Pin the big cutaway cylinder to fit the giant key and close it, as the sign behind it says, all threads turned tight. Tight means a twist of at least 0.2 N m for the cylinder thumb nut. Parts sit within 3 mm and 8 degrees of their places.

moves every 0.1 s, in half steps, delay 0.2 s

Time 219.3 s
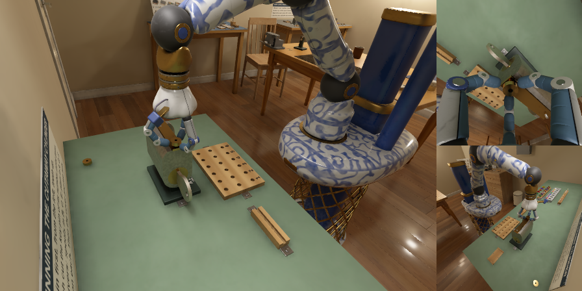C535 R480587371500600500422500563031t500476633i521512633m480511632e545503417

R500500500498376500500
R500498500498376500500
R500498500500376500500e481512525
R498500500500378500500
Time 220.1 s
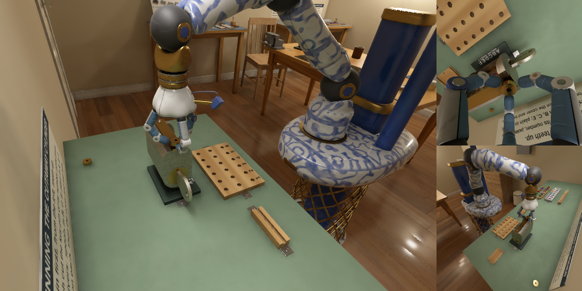C535 R480586371500600500456500410032t500476633i521512633m480511632e538508426

R500500500498378498500e479520524
R500500500500378500500
R500500500500378500500
R502498500500376500500
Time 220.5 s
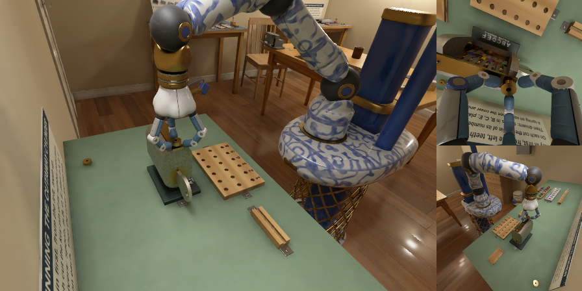C535 R480587371500600500543500410032t500476633i521512633m480511632e535511430

R500498500500376500500e480524518
R500500500500378500500
R498500500500378500500t500505500i496498500m504498500
R500500500500378500500i496497500
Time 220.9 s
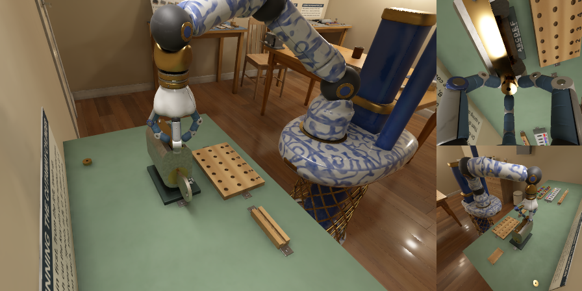C535 R480586371500600500597500477032t500476633i521512633m480511632e531515434

R500500500500394498500t500505500i496497500m504498500
R500500502500440498500t500504500i498499500m504498500
Rt500499500i501500500m504498500
Rt500501498i496498498m504498498
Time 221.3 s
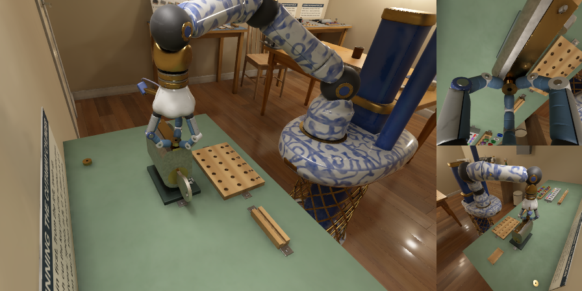C535 R480587371500600500584500555022t500481633i517510633m483509633e528520437

Rt500504496i492496495m507496494
R500500500500518500500t500504497i493496496m506497495e500502502
R500500500500564502500t500504498i493496496m507497496
R498498500500604502500
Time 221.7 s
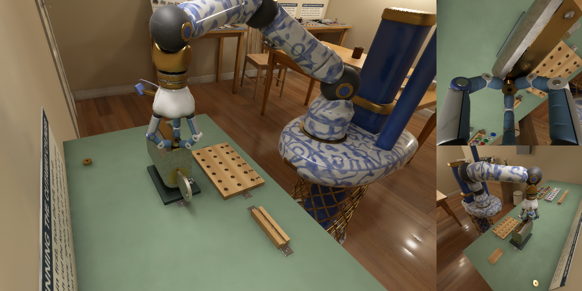C535 R480587371500600500586500552020t500482632i516509632m485509632e528520437

R498498500500622500500t500505498i492497496m507495496
R498500500500624500500t500505497i491497495m508494494e515480485
R500500500500624500500t500505497i490496494m509493493
R500500500500624500500
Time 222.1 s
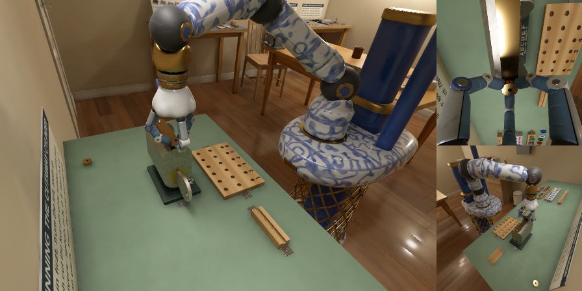C535 R480587371500600500599500484020t500482632i517508632m485509632e530516435

R498498500502624500500e516482483
R498498500502622500500m509494494
R498500500500622500500i489497494
R500500500500626500500
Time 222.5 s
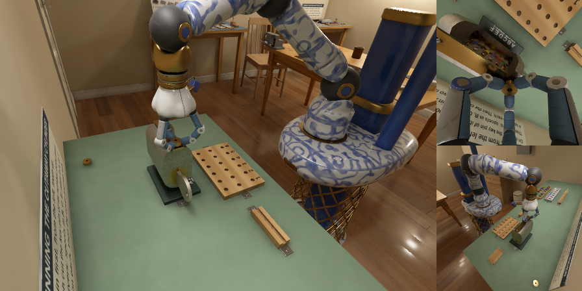C535 R480587371500600500550500413019t500482632i517508632m485509631e533512432

R500498502500624500500
R500498502502622500500e516488483
R500500502502624500500
R500500500502624500500
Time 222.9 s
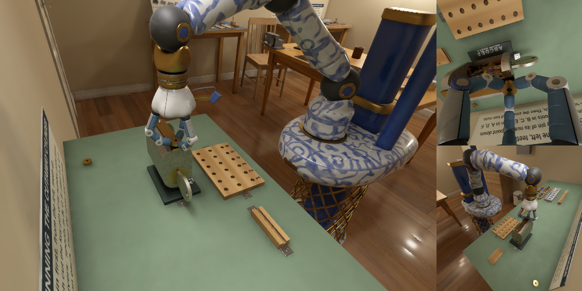C535 R480587372500600500463500407019t500482632i517508632m485509631e537508427

R500500500500624502500
R500500502500624502500
R502500502500622500500e513492484
R502500500500624500500i490498495m508493494
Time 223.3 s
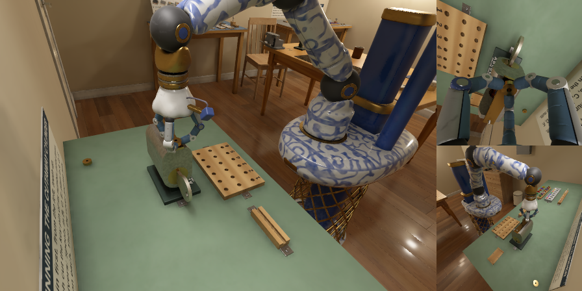C535 R480587372500600500404500471019t500482632i516508631m485508631e541506423

R502500500502622500500
R502500500502624500500
R502500500500624500500
R502500500500624500500
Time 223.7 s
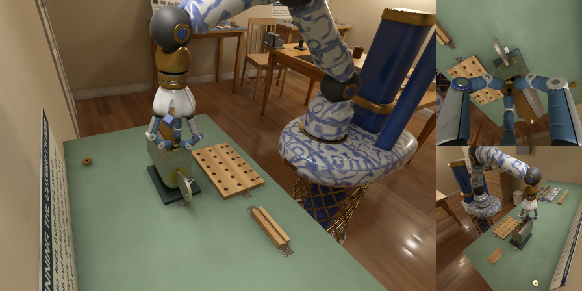C535 R480587372500600500418500557019t500482632i516508631m485508631e544504419

R502500500502622500500e509496483
R502500500502622500500t500504498i494498497m506496496
R502500498502622500500t500501500i499500500m501499500
R502500498502606500500t500499500i501500500m499500500
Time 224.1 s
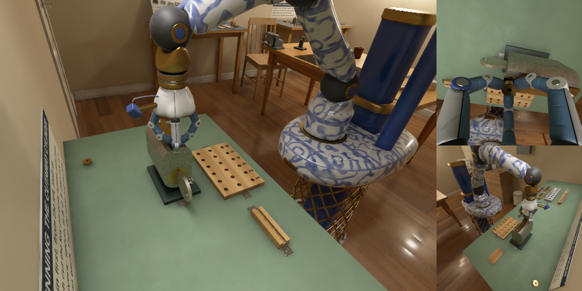C535 R480587372500600500493500600019t500482632i516508631m485508631e546503414

R500500498500560500500t500498500i501501500m499500500
Ri501501499m498501499
Rt500497500i501502500m498501500
R502500500i502503500m497501500
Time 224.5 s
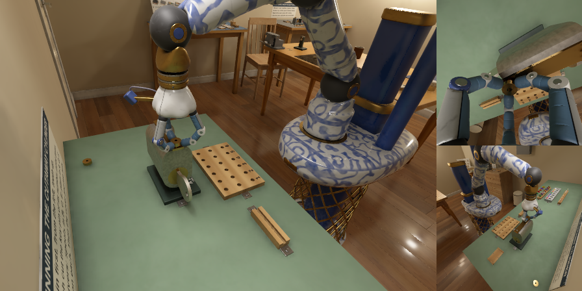C535 R480587371500600500551500586023t500480632i518508632m483509632e548503411

Rm498501500
hold
R500500500500482500500t500499500m499501500
R500500500500436500500m499501500
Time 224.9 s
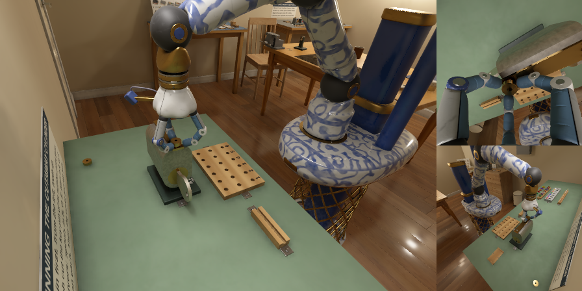C535 R480587371500600500550500586029t500478632i520511632m481510632e548503411

R500500500500396500500m499501501
R498500500498380500500t500499501i500501501m499501501e487502524
R498500500498376500500
R500498502498376500500m500501500
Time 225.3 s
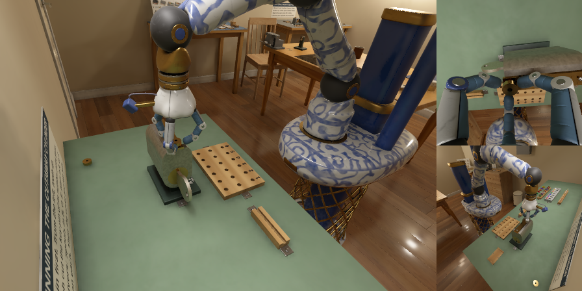C535 R480587371500600500501500600030t500477632i520511632m480511632e547503412

R500498500500376500500
R500498500500378500500e485508526
R500500500498378500500
R500500502498376498500
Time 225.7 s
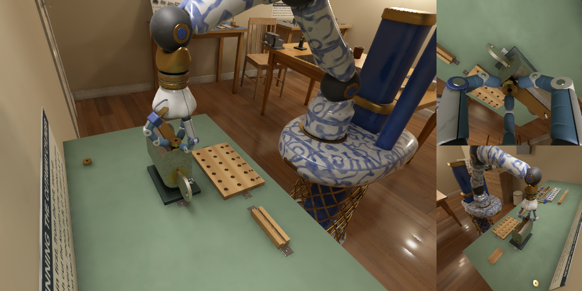C535 R480587371500600500422500563032t500476633i521512633m479512633e545503417

R500500500500378498500
R500500500500378500500
R500500500498378500500
R500500502498378498500e481512525
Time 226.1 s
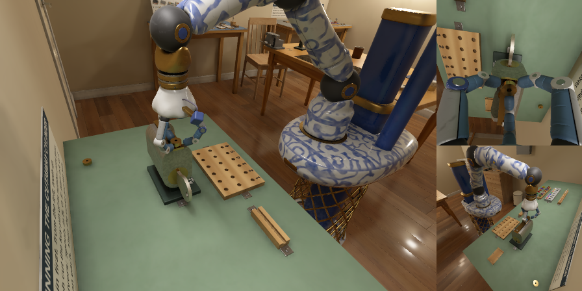C535 R480587371500600500402500478032t500476633i521512633m480512633e541505422

R500500502500376498500
R500500500500376500500
R500498498500378500500
R500498500498376500500e481520523
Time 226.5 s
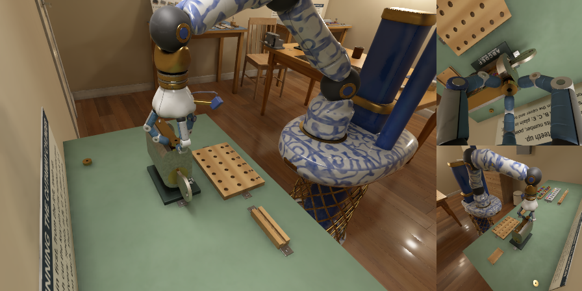C535 R480587372500600500456500410032t500476633i521512633m480512633e538507426

R500500502498378500500
R500500502500378500500
R500500500500376500500
R500500498500378500500e478524518
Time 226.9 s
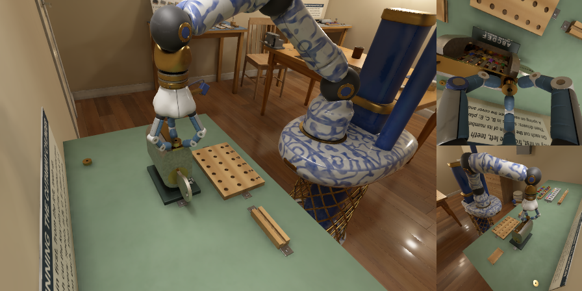C535 R480587372500600500543500410032t500476633i521512633m480512633e535511431

R500500500500376500500
R500500500500376500500
R500500500500376500500t500505500i496497500m504498500
R500500500500378500500m504497500
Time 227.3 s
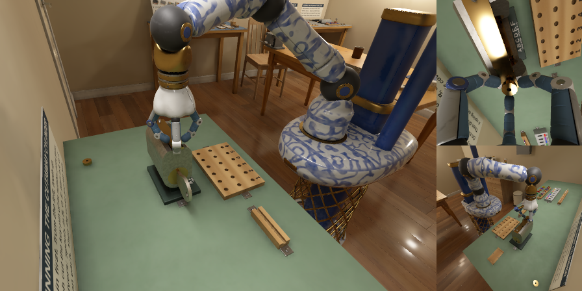C535 R480587371500600500599500488032t500476633i521512633m480512633e530516435

R500500502500396498500t500505500i495497500m504497500e483524513
R500500502500440500500t500504500i495497500m504497500
R500500500500482500500t500499500i495497500m501500500
Rt500500499i498499498m503499498
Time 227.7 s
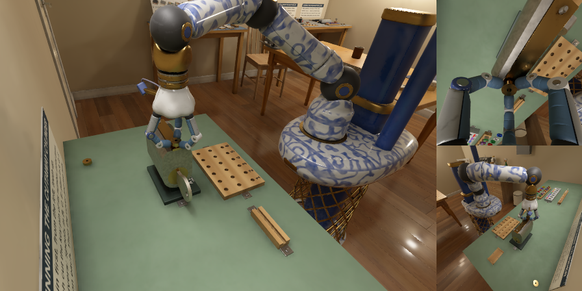C535 R480587372500600500585500553023t500481633i516509633m482509633e528520437

Rt500504496i495497495m507497495
Ri494496495m508497495
R500498500500504500500t500505497i493496495m508497495
R500498500500540500500m508497496
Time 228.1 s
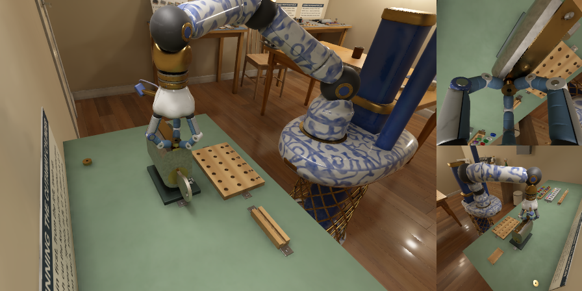C535 R480587372500600500583500556021t500481632i515509632m483508632e527520438

R500498500500588500500t500504498
R500498500500616502500i492496495m508496495
R502498500500622502500t500505498i491496495m509495495e515478487
R502498500500622500500t500506497i489496494m509494494
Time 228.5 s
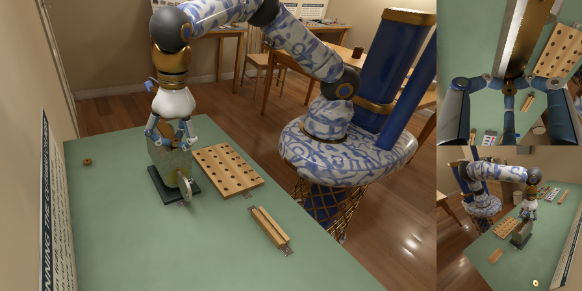C535 R480587372500600500598500517020t500482632i516508632m484509632e529518437

R500498498500622500500i489496493m510494494
R500498498500624500500t500506496
R500498498500622500500
R500498500500624500500m509494494e514484482
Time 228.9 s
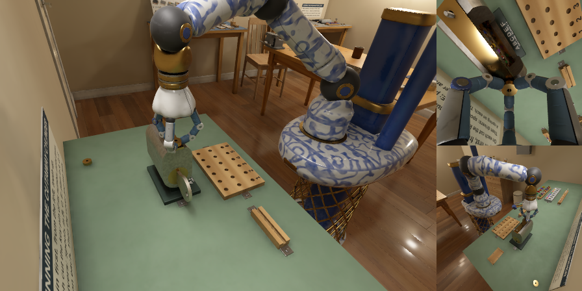C535 R480587372500600500575500434019t500482632i516508632m485509632e532514433

R500500498502624500500
R500500498502622500500
R500498498500624500500
R500498498500622500500
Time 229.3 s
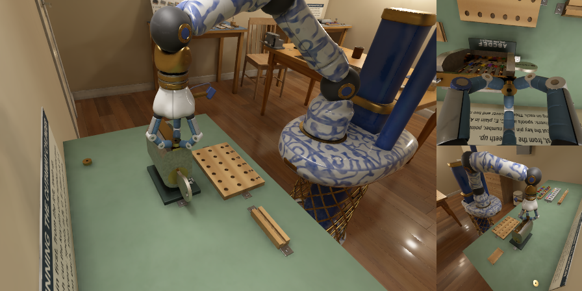C535 R480587371500600500495500400019t500481632i515507632m484508632e536510429

R500500498500624500500e514490482
R500500498502624500500
R500498500502624500500
R500498500502624500500
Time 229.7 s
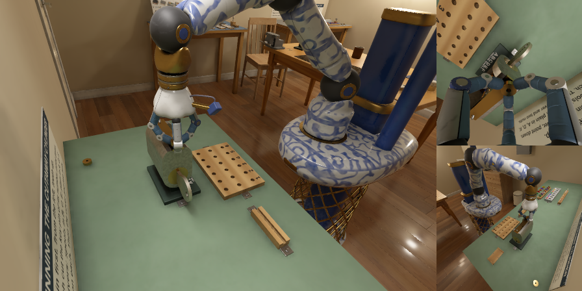C535 R480587371500600500419500441019t500481632i515507632m484508632e539507425

R500500500500622502500
R500500500500622502500e511492484
R500498500500622500500
R500500500500622500500
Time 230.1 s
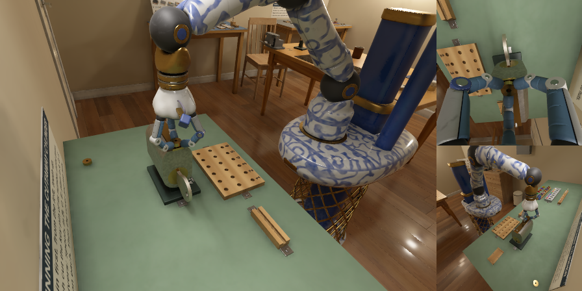C535 R480587371500600500404500527019t500481632i515507632m484508632e543505420

R500500500502622500500
R500500500502624500500
R500500500502622500500t500505498i491497495m508495495
R500500500502624500500t500502499i496499498m504498498e511496484
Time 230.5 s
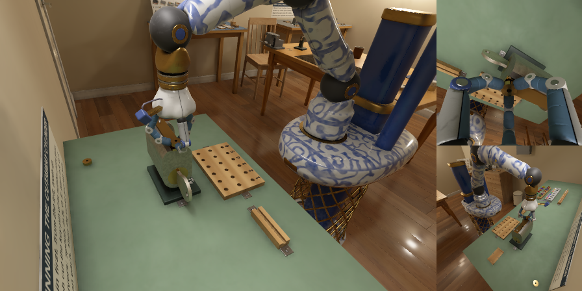C535 R480587371500600500461500592019t500482631i515508632m484508632e545504416

R500500500502620500500t500499500i500499500m500500501
R500500500500584502500i501500500m499500500
R500500500500536502500t500498500i501501500m499500500
R502500500t500497500i501502500m498501499
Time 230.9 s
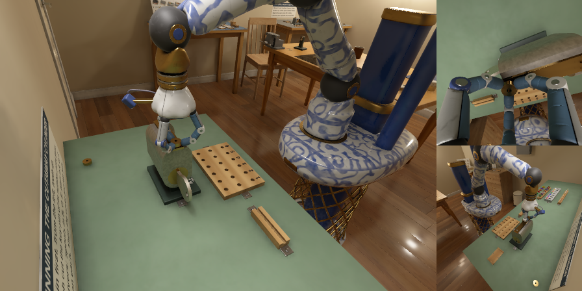C535 R480587371500600500548500588022t500480632i517507632m483509633e548503411

Rt500496500i502503499m497501499
Rt500498499i502502499
R500500500500496500500t500499500
R500500500500460500500i502501500m499501500
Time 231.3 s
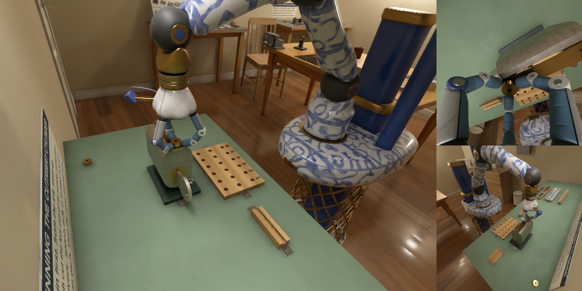C535 R480587371500600500551500586027t500477632i518510632m481510632e548502411

R500500500500416500500i501501501
R500498502500390498500i501501501m500501501
R500498500500382498500t500500501i501501501
R500500500498380500500e485506526
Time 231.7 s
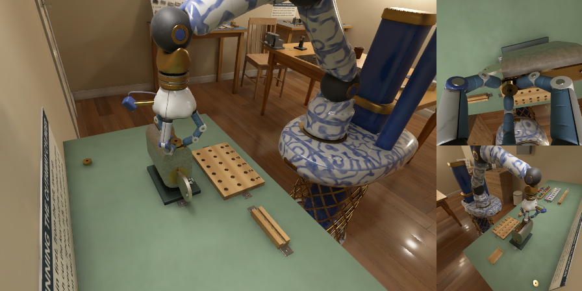C535 R480587371500600500514500599030t500477632i520511632m479511632e548503412

R500500500498382500500m500501500
R500498502498382500500
R500498500500380500500
R500500500500382500500
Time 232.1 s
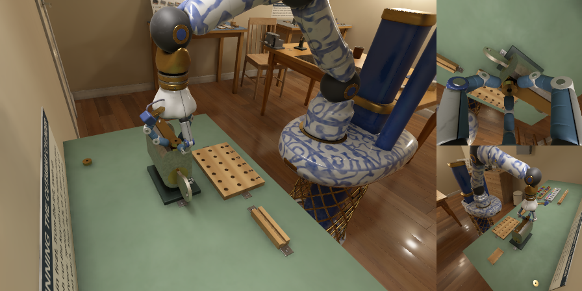C535 R480587371500600500433500574031t500476633i521511632m480512633e545504417

R500500500498384500500
R500500500498382498500e481510525
R500500500500382498500
R498500500500382500500
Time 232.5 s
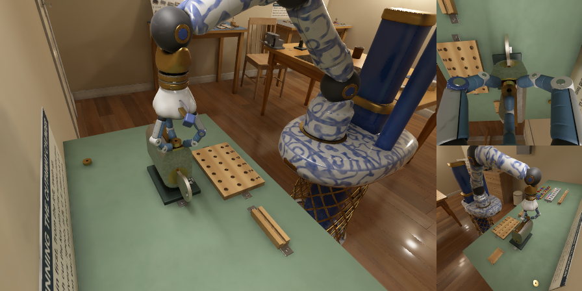C535 R480587371500600500400500497031t500477633i521511633m479512633e543505420

R500500500500384500500
R500498500498384500500e483514523
R500500500498380498500
R500500500500382500500
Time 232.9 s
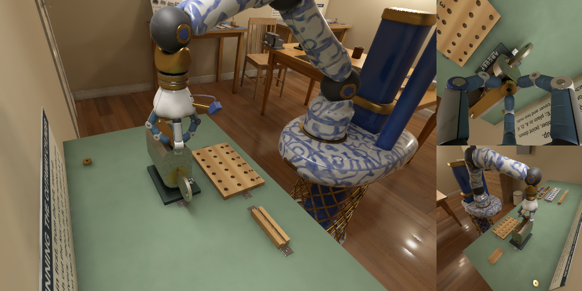C535 R480587371500600500436500423031t500476633i521511633m479512633e539507425

R500500500500382500500
R500498500500380500500
R500500500500382500500e479520522
R502500500500384500500
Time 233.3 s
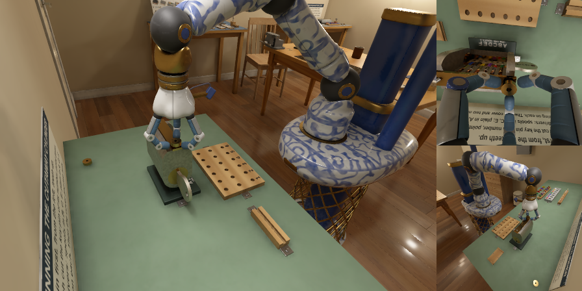C535 R480587371500600500529500404031t500477633i521511633m479512633e535511430

R500500500500382500500
R500500500500382498500
R500500500500382498500
R500500502500380500500e482524517
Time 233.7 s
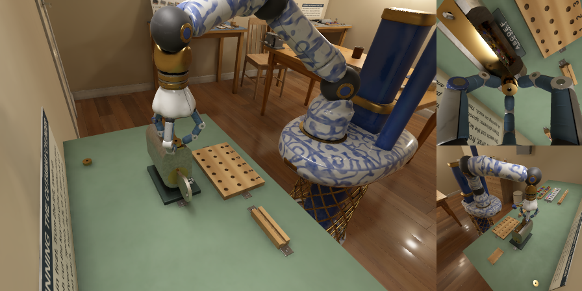C535 R480587371500600500586500449031t500477633i521511633m479512633e532514433

R500500500498382500500t500502500i498500500m501499500
R500500500500382500500t500505500i496498500m504497500
R500498500500384500500t500505500i496498500
R500498500500420500500t500504500i496497500m505497500
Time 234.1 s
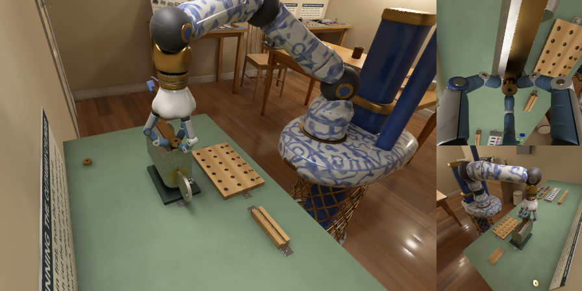C535 R480587371500600500591500542028t500479633i519511633m481511633e528519437

R500500500500466500500t500503500i496497500m505497500
Rt500499500i499500500m501500500
Rt500503497i494496496m507497495
R500502500500504500500t500508494i488493491m513493490
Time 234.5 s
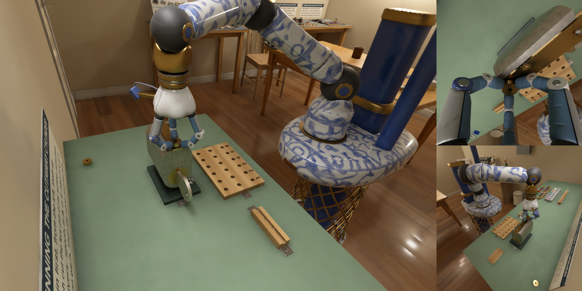C535 R480587371500600500570500572022t500482633i517510633m483509634e527521438

R500500500500538500500t500512491i483490486m518490485e500498498
R498498500500584500500t500511493i484490488m517490487
R498498500500612500500m516490488
R500498500500618500500
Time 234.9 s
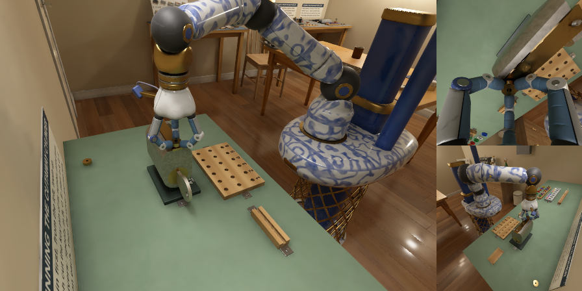C535 R480587371500600500582500557019t500483631i515509631m485509632e527521438

R500498500500622500500e515478487
R500498500500620500500m515490489
R500498500500618500500
R500498502502618500500
